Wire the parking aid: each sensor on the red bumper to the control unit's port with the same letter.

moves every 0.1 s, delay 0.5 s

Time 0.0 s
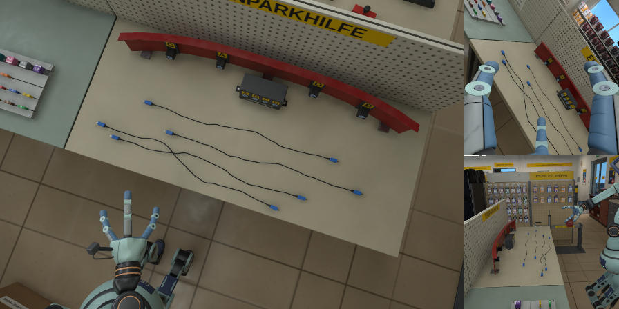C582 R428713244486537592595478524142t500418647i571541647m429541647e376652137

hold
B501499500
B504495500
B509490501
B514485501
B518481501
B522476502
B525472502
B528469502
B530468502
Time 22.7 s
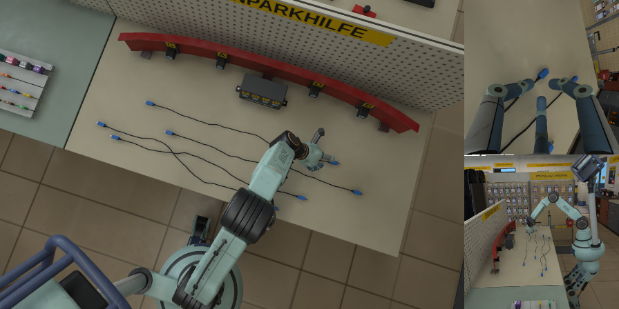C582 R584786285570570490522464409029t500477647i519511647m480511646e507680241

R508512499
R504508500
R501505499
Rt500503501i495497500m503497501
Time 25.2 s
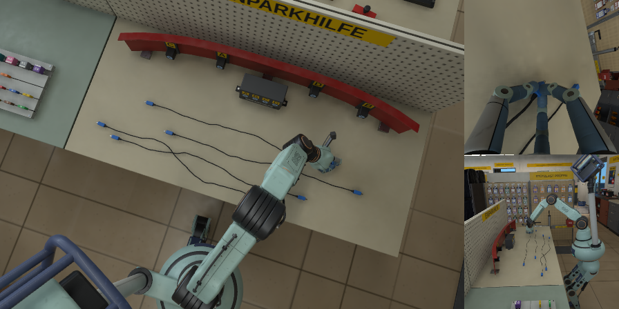C582 R596791283570570489521464409006t500486646i504502644m488509646e514686242

Rm510490494
R497496503500496499500t500513493i492495495m515487489
R492490509500489497500t500514492i491494494m516485488
R488488514500484496500
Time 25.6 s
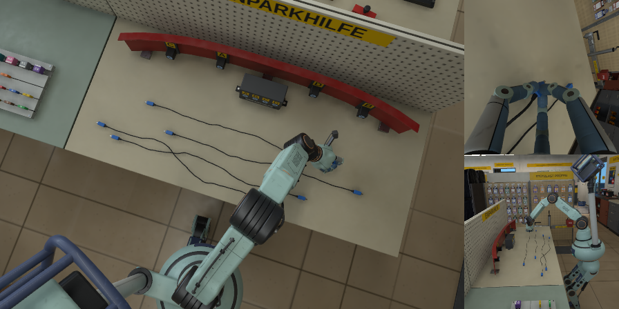C582 R596786283570570489521464409006t500487646i504502644m488509646e513683240

R486491517500482496500
R486494518500482496500m516485488
R486496519501482496500t499514492i492495495
R486497519501482496500
R486498519501482496500t499514492m516484487
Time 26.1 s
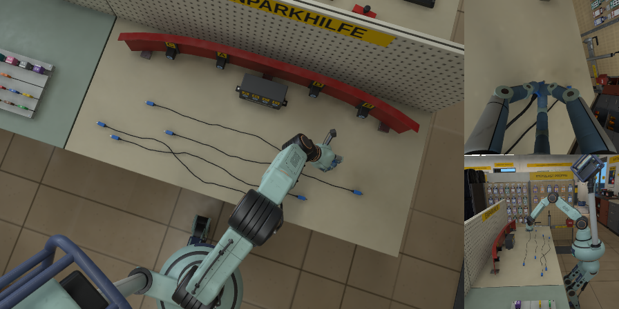C582 R594784285572569494527464411005t500487645i503502644m488508646e511681239

R487499520502481496500
R487499521502481496500
R487499520502481496500t499516491i492494495m517483486
R487499521502481496500t499515492i494496496m516483487
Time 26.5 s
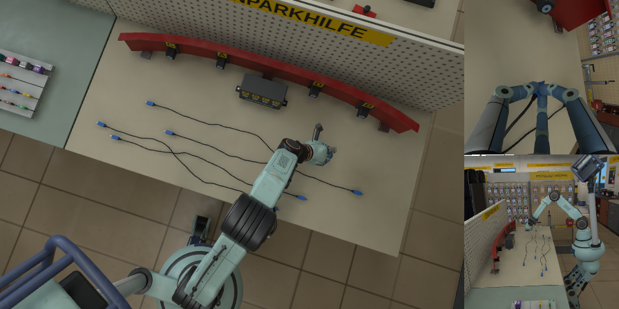C582 R588781293575564514548462421005t500487645i503502644m488508646e507676237

R488500521503481496500t499517490i491494494m519482484
R489501521503481497500t499519489i489493493m521481482
R489501521503482497500t499521487i487492491m523479480
R490501522503482497500t499521487
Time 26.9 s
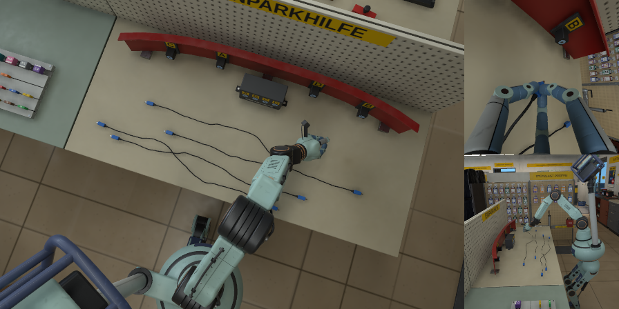C582 R582781302572559536565460435005t500487645i503502644m488508646e506675236

R490502523503481497500t499521487i488492492
R492502522504481497500t499521487i489493492m523479479
R493502523504481498500t499521487
R494504524504481498500t499521487
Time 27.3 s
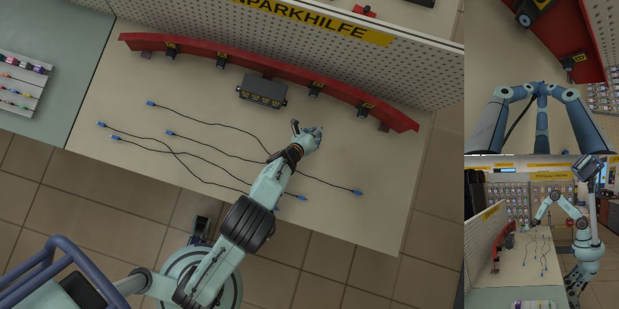C582 R577780311564554554577458451004t500487645i503502644m488508646e507676236

R497505524503483498500t499521487i490493493
R499506523502489499500t499521487
R501504518502494500500t499521487m524478479
Rt499516491i497497498m517481485
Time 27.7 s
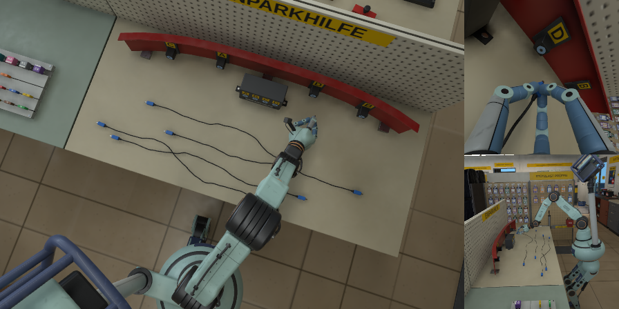C582 R572781322547548574586456474004t500487645i503501644m488508646e511679238

Rt499515491
R500499500t499517490
Rt499517490
R503501504499500500500t499517490i497498498
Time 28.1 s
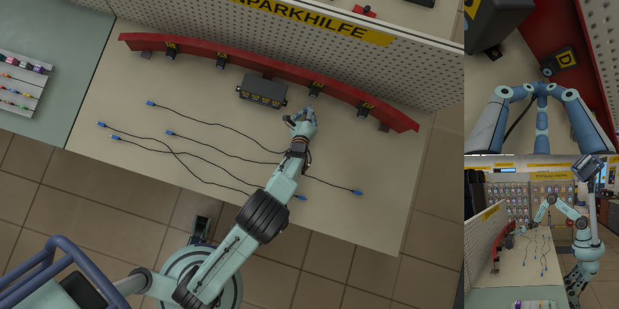C582 R570783333530544584589455492004t500487645i503501644m488508646e516686240

R509501510497500500500t499517490
R510501512t499517490
R507501509t499517490
R503500506t499517490
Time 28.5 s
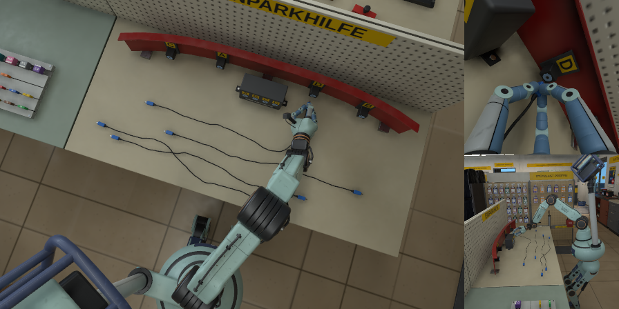C582 R570783335528543586589455493004t500487645i503501645m488508646e517687241

R501500505t499517490
R501500504t499517490
R501500505t499518490i496497498m518481484
R502501506t498520488i495496497m521479482
